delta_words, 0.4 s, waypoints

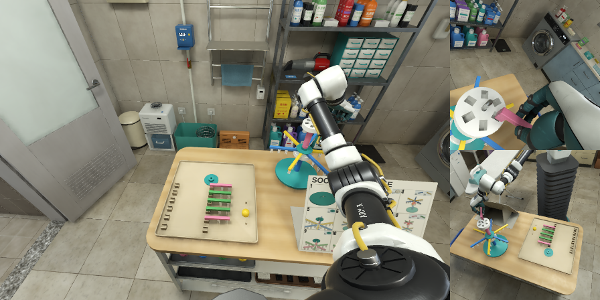R 395 437 627, -1 100 0, 89 1 46, 6, tips 15 36 124, 23 57 126, 6 58 125, -10 42 56, -22 42 51. Base. Head -30 42. Camera 790, 0 67 74, 100 0 0

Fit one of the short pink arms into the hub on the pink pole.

R down 4 away 2 tipaway 0 close 6t504524490i497483493m499488493r500501500l500500500 B500500500
